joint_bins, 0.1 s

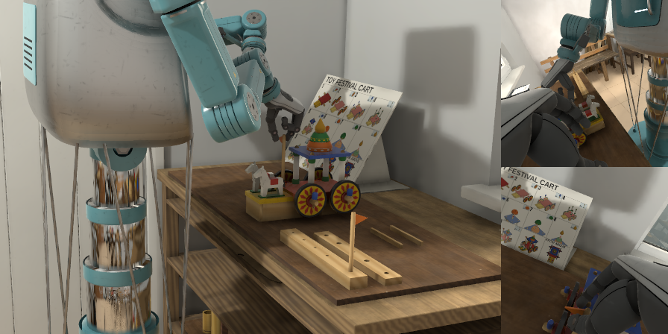R joints 25 3 -58 99 -7 -75 75, 419 79 947, 5 36 -93, 99 -10 1, 5, tips 15 32 124, 16 60 125, 6 44 67. L joints 37 41 -28 83 94 -102 -54, 382 256 1015, -39 -5 -92, -5 100 -3, 50, tips 15 -14 124, 21 -79 125, 4 -79 125. Torso joints 437. Base. Camera -366 -1599 1307, 38 90 -23, 92 -38 2

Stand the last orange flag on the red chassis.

128 128 128 128 128 128 128 17 128 128 128 128 127 129 128 130 127 128 128 128 128 128 128 128 132 128 128 128 128 128 128 128 128 128 128 128 128 128
